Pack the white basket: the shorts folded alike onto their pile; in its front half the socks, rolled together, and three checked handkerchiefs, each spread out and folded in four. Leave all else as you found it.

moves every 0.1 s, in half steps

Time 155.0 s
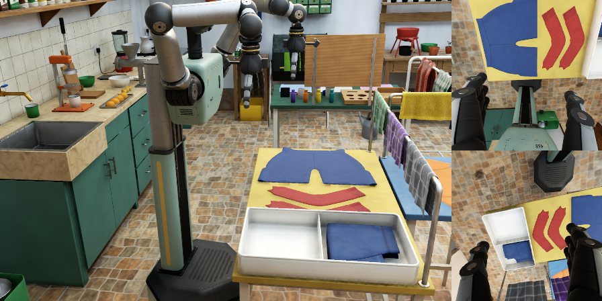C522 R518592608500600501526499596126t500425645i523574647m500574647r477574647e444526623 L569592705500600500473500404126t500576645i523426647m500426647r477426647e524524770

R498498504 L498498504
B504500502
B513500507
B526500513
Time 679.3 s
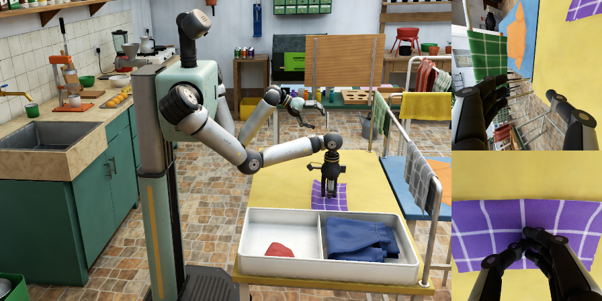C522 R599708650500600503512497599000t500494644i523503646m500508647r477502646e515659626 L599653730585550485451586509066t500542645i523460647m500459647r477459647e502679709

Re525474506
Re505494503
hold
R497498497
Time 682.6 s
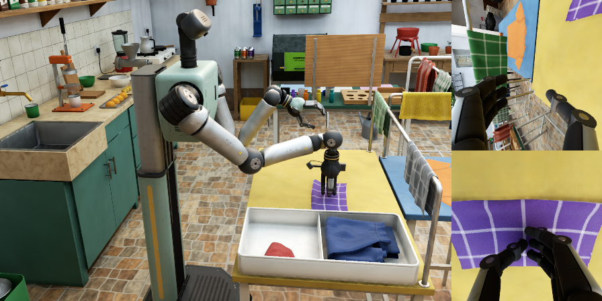C522 R598706650500600502512498599007t500489644i523510646m500514647r477510646e516658626 L599653730585550485451587509066t500542645i523460647m500459647r477459647e502679709

Rt500479500i500520500m500516500r500520500
Rt500488500i500512500r500513500
hold
Rr500503500
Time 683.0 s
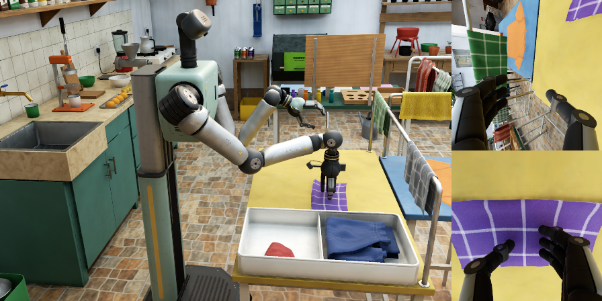C522 R598706650500600502512498599042t500470645i523529646m500529647r477529647e516658626 L599653730585550485451586509066t500542645i523460647m500459647r477459647e502679709

hold
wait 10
R497498500500502497500
hold
R499498498500500500500
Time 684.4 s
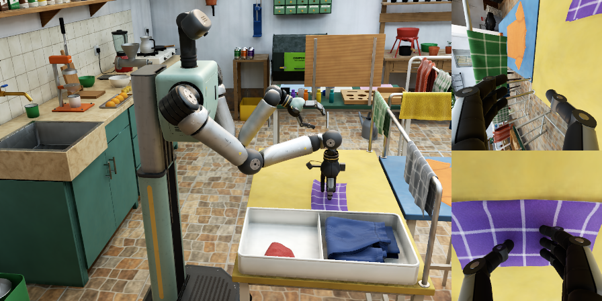C522 R598706650501600503512497599044t500469645i523530646m500530647r477530647e516659626 L599653730585550485451586509066t500542645i523460647m500459647r477459647e502679709

hold
hold
hold
R497496500
hold
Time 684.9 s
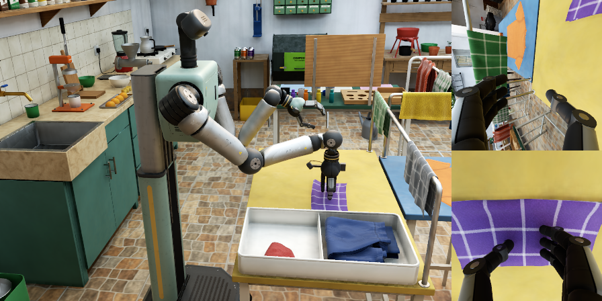C522 R599706650501600502512497599044t500469645i523530646m500530647r477530647e516658626 L599653730585550485451586509066t500542645i523460647m500459647r477459647e502679709

hold
hold
R497500497
R497504497
hold
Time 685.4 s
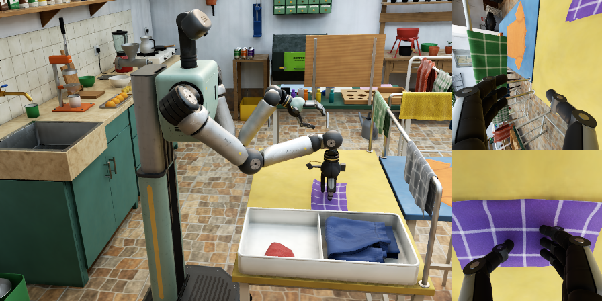C522 R599707650501600502512498599044t500469645i523530646m500530647r477530647e516659626 L599653730585550485451586509066t500542645i523460647m500459647r477459647e502679709

R497500500
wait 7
R499500498 L497500500
R499506498e503506503 L497506500e505506496
R497510500e503510503 L497508497e504512502
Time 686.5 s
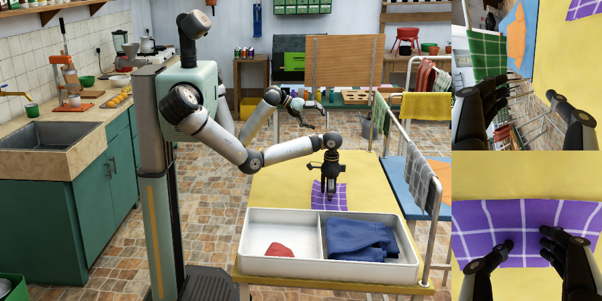C522 R599707650501600502512497599044t500469645i523530646m500530647r477530647e516659626 L599653730585550485451587509066t500542645i523460647m500459647r477459647e502680709

L497504497e503508503
Le503500497
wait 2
Rt500503500i500497500m500497500r500497500
Rt500504500i500495500m500495500r500495500
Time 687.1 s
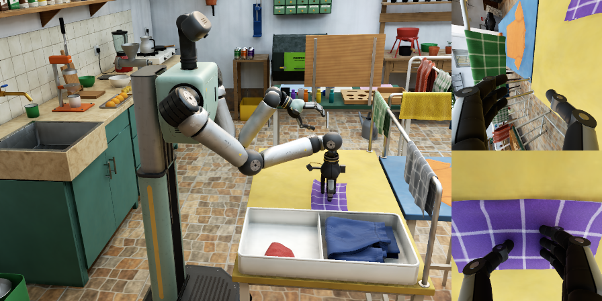C522 R599708650501600502512498599043t500469645i523529646m500530647r477530647e516660626 L599654730585550485451587509066t500542645i523460647m500459647r477459647e502681709

Rt500504500m500495500e494508499
Rt500504500i500495500m500495500r500495500e488514497
Rt500504500i500495500m500495500r500495500e486514498
Rt500504500m500495500r500495500
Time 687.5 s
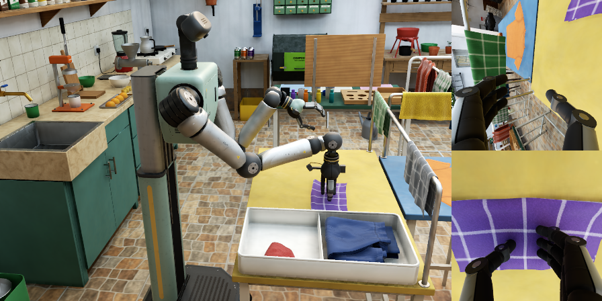C522 R599708650500600502512498599034t500472645i523524646m500524647r477524647e514662625 L599654729585550485451586509066t500542645i523460647m500459647r477459647e502681710

Rt500504500i500495500m500495500r500495500e490510503
Rt500504500i500495500m500495500r500495500
Rt500504500m500495500r500495500
Rt500504500i500495500m500495500r500495500
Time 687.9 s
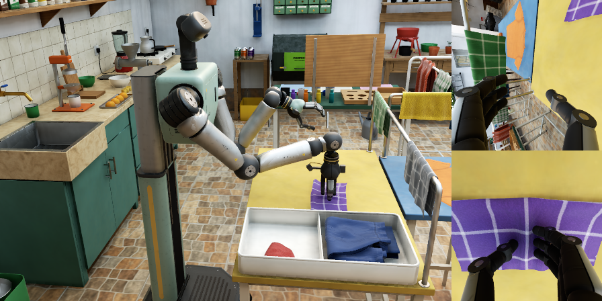C522 R599708650501600502512498599024t500477644i523518646m500518647r477518647e512664625 L599654729585550485451587509066t500542645i523460647m500459647r477459647e502681710

Rt500504500i500495500m500495500r500495500e496500508
Rt500504500m500495500r500495500
Rt500504500i500495500m500495500r500495500e505492509
R497500500t500504501i500495500m500495500r500495500
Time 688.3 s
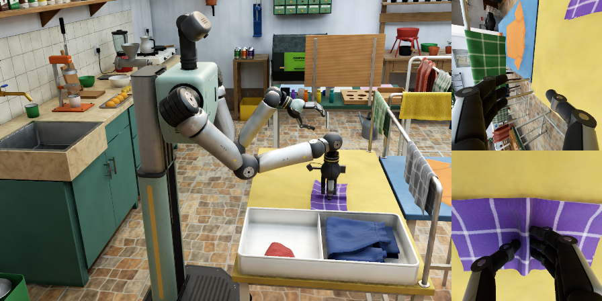C522 R599708650501600502512498599014t500481644i523513646m500513647r477512647e512664626 L599654730585550485451587509066t500542645i523460647m500459647r477459647e502681710

R497500500500500500500t500504501i500495500m500495500r500495500
Rt500504500i500495500m500495500r500495500
Rt500505500i500495500m500494500r500495500
Rt500506500i500495500m500493499r500495500
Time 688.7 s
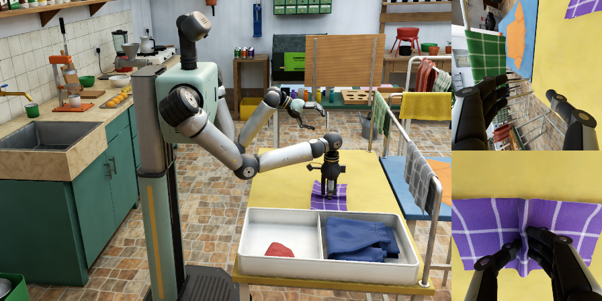C522 R599708650501600502513498599008t500484645i523508647m500510648r477507647e512664626 L599654730585550485451587509066t500542645i523460647m500459647r477459647e502681710

Rt500501500i500495500m500497499r500495500
Ri500495500r500494500
Rt500504498i500499499m500495498r500499499
Rt500508498i500499499m500493498r500499499
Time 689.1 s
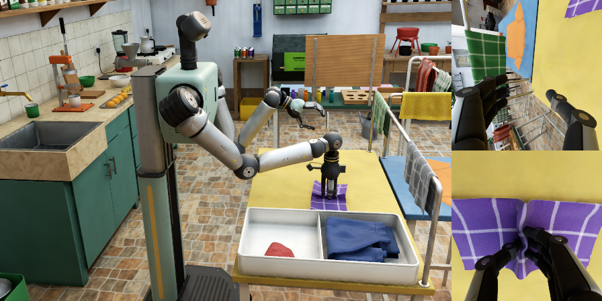C522 R599708650501600502513498599008t500484646i523503647m500510648r477502647e512664626 L599654730585550485451587509066t500542645i523460647m500459647r477459647e502681710

Rt500511496i500498498m500492497r500498498
Rt500512496m500491497
Rr500497499
Ri500498499
hold
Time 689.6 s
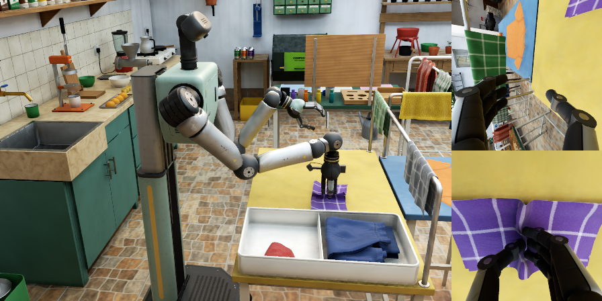C522 R599708650501600502513498599000t500489644i523501645m500507647r477500645e512664626 L599654730585550485451587509066t500542645i523460647m500459647r477459647e502681710

hold
hold
Rm500493497
hold
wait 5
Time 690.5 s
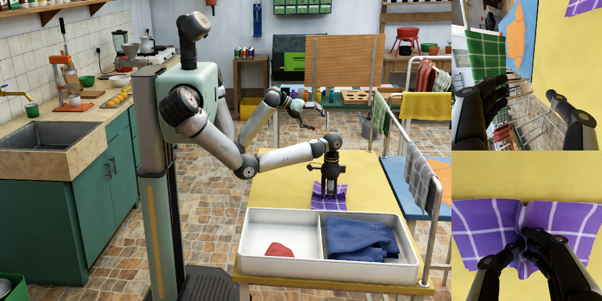C522 R599708650501600502513498599000t500489644i523501645m500507647r477500645e512664626 L599654730585550485451587509066t500542645i523460647m500459647r477459647e502681710

Re511492494
hold
Re517486496
Re518482501
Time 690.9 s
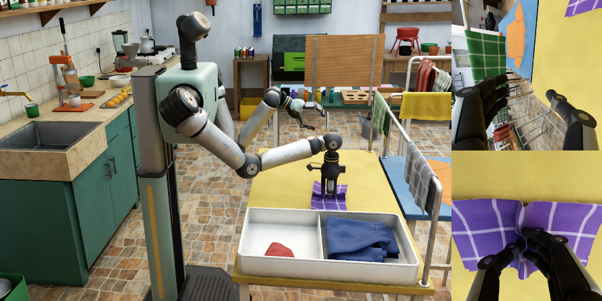C522 R599708650501600502512498599000t500489644i523501645m500507647r477500645e514663625 L599654730585550485451587509066t500542645i523460647m500459647r477459647e502681710

Re517482505
Re516480507
Re519478511
Re520476512
